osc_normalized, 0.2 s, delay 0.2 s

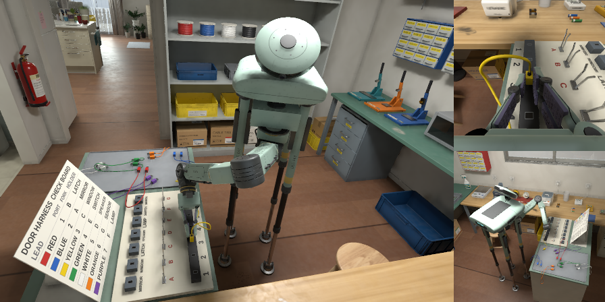R 565 -270 63, 80 28 -53, 33 -94 0, 13. Base. Camera 1218 -108 861, -84 -7 -54, -13 99 7

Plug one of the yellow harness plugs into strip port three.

[0.000, 0.000, 0.032, -0.002, 0.009, 0.003, 0.55, 0.000, 0.000, 0.000]
